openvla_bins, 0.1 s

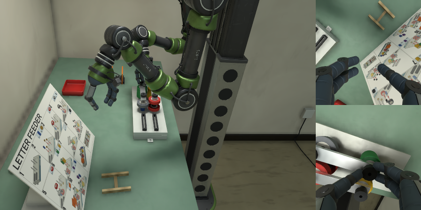R -77 -112 1314, -8 83 56, -49 -52 70, 17, tips 0 -17 143, 12 17 145, -12 17 145. L -194 -5 909, -9 83 55, -68 35 -64, 34, tips 0 26 146, 12 -25 146, -12 -25 147. Base. Camera 773, 9 -83 -55

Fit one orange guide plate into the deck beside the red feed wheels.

128 128 128 126 148 142 4 128 128 128 128 128 128 128 128 128 128 128 128 128 128 128 68 128 128 128 128 128 128 128 128 128 128 128 128
